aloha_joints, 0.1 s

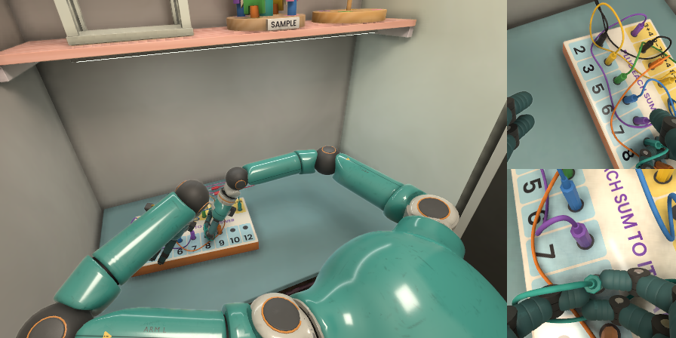R joints 125 30 -79 80 91 -57 111, 563 174 54, 17 48 -86, 85 -52 -12, 0, tips 0 -10 129, 12 14 132, -12 -1 126. L joints 119 96 -61 134 80 -97 -159, 493 307 176, 51 24 -83, 67 -72 21, 107, tips 0 63 146, 12 -62 147, -12 -61 147. Torso joints 299. Base. Camera -77 373 716, 72 -44 -54, -55 -84 -4
[2.080, 1.676, -1.057, 2.331, 1.399, -1.692, -2.778, 0.85, 0.000, 0.063, 0.146, 0.012, -0.062, 0.147, -0.012, -0.061, 0.147, 2.186, 0.528, -1.387, 1.389, 1.596, -1.002, 1.935, 0.00, 0.000, -0.010, 0.129, 0.012, 0.014, 0.132, -0.012, -0.001, 0.126, 0.299, 0.000, 0.000, 0.000]

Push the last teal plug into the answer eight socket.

[2.082, 1.675, -1.056, 2.330, 1.400, -1.694, -2.778, 0.85, 0.000, 0.062, 0.145, 0.012, -0.062, 0.147, -0.012, -0.062, 0.147, 2.185, 0.526, -1.387, 1.382, 1.600, -1.010, 1.932, 0.19, 0.000, -0.026, 0.129, 0.012, 0.025, 0.130, -0.012, 0.021, 0.130, 0.299, 0.000, 0.000, 0.000]
